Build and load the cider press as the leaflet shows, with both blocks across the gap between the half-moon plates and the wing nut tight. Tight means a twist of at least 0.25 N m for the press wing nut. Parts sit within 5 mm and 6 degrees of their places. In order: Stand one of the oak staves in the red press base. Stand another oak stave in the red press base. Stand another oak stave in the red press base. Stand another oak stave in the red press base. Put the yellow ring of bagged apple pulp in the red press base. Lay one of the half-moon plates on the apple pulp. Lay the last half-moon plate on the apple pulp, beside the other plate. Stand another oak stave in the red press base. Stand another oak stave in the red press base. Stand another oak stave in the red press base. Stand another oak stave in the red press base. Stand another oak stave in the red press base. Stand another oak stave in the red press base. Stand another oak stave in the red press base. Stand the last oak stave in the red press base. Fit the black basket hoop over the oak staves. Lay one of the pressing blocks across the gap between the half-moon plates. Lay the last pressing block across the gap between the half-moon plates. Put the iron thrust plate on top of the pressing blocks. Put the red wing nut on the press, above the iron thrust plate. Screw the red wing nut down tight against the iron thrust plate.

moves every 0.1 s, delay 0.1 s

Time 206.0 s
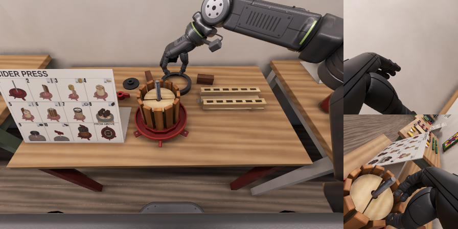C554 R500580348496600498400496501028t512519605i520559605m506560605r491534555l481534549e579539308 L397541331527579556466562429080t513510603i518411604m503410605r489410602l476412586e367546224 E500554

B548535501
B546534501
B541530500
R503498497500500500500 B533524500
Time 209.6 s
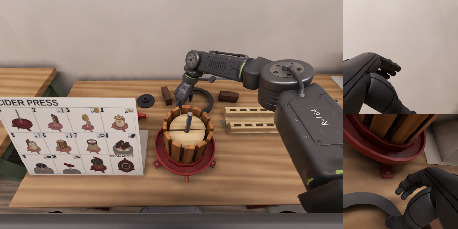C554 R515632357517597517432524431038t512514605i520564605m506565605r491534555l481534549e561560310 L397542330527579555466562429080t513510603i518411604m503410605r489410602l476412586e370546220 E500554

R502520499
R501522499t500505500i500498500m500497500l501499501
R501520499t500507500i500496500m500495500
R501516499i500496500m500495500
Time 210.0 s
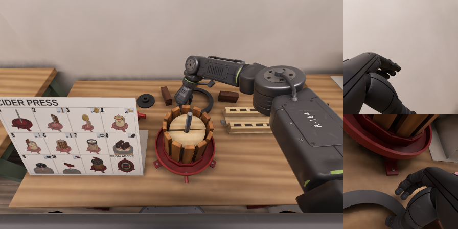C554 R515640357517597517431524431029t512519605i520562605m506561605r491534555l482533550e559565310 L397542330527579555466562429080t513510603i518411604m503410605r489410602l476412586e370546220 E500554

R501510499t500505500i500496500m500495500
Rt500505500i500496500m500495500
Rt500505500i500496500m500495500
Rt500505500i500496500m500494500
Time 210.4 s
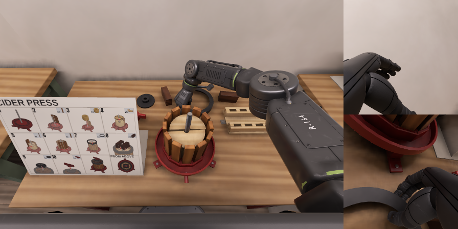C554 R515642357517597517431524431020t513524605i520557605m506556606r491534555l482533550e558567309 L397542330527579555466562429080t513510603i518411604m503410605r489410602l476412586e370546220 E500554

Rt500505500i500496501m500499500
Rt500505499i500496500
Rt500500499i500494500
Rt500506498i499497499m499495498
Rt501514496i499493498m499491497r500500498l500500498
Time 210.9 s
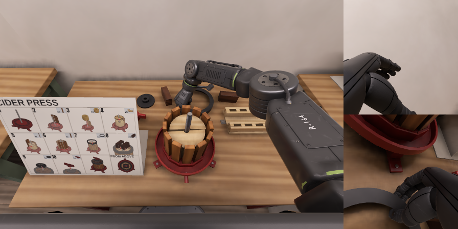C554 R515642357517597517431524431015t513526605i520553606m505554605r491534555l482533550e558567309 L397542330527579555466562429080t513510603i518411604m503410605r489410602l476412586e370546220 E500554

Rt502522492i498491496m499489496
Rt502522491i498490496r500500498l501500498
Rr500500498l501501498
Ri499490497r500500498
Rt502520492m500490496r500500498l500500498
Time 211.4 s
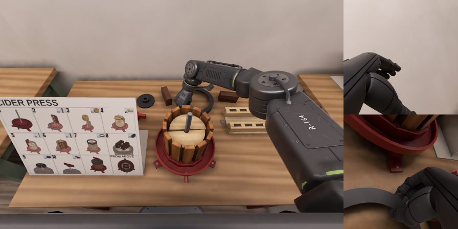C554 R515642357517597517431523431012t513529604i519553605m505553605r491534552l483534547e558567309 L397542330527579555466562429080t513510603i518411604m503410605r489410602l476412586e370546220 E500554

R501493498501500499500r500500498l500500498
R501483498
R501469498501502499500r500500498l500500498e510478503
R500454497501506500500e515467504
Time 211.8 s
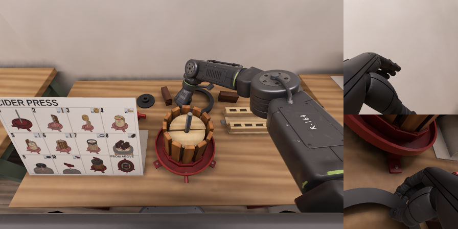C554 R515639357517597517431524431012t513529604i520553605m505553605r492534550l482534545e560564310 L397542330527579555466562429080t513510603i518411604m503410605r489410602l476412586e370546220 E500554

R498439495501512499500r500501498l500501498
R496426491501519499500
R494417487501525498500
R491414482501528498500e525445491
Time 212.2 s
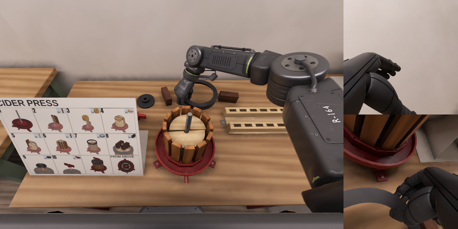C554 R514616355521597515420526445012t513529604i520553605m505553605r492535548l482535543e569550309 L397542330527579555466562429080t513510603i518411604m503410605r489410602l476412586e370546220 E500554

R488414476501529498500r500501499e520443488
R485416470500530498500e515442485
R482421463500530498500e512444482
R479428457500529498500e506446481
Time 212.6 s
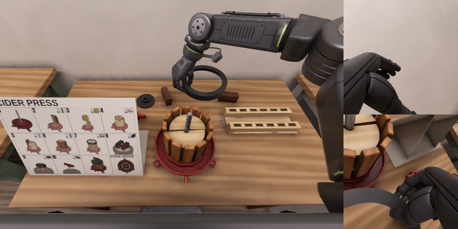C554 R510592348526596509408528471012t513529604i520553605m505553605r492536547l482535543e575530305 L397542330527579555466562429080t513510603i518411604m503410605r489410602l476412586e370546220 E500554

R475442450500528498500e502450480
R473459446499526498500e497456481
R471481443499525498500e492463484
R471503443499524498500e486469488
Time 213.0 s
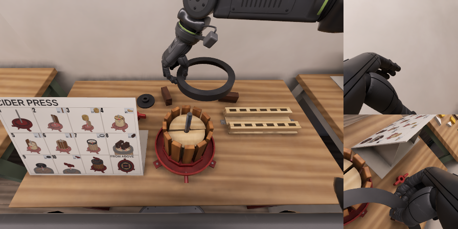C554 R501574330530595500405530504012t513529604i520553605m505553605r492536547l482535543e576515298 L397542330527579555466562429080t513510603i518411604m503410605r489410602l476412586e370546220 E500554

R474522448499521499500e481476492
R479534457499517499500
R486537470499511500500
R493534483
